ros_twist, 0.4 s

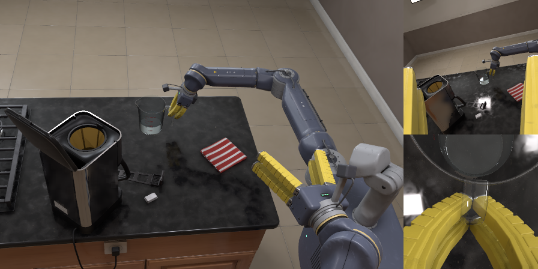R 523 -729 1011, 34 -2 -94, -4 -100 1, 0. L 320 52 1651, 29 -95 -7, -94 -27 -18, 110. Camera 589 623 2285, -11 -69 -71, -99 2 12

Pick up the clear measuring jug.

right_twist: {linear: {x: -0.001, y: -0.001, z: -0.004}, angular: {x: 0.01, y: 0.01, z: 0.00}}
right_gripper: {position: 0.000}
left_twist: {linear: {x: 0.000, y: 0.000, z: 0.000}, angular: {x: 0.00, y: 0.00, z: 0.00}}
left_gripper: {position: 0.110}
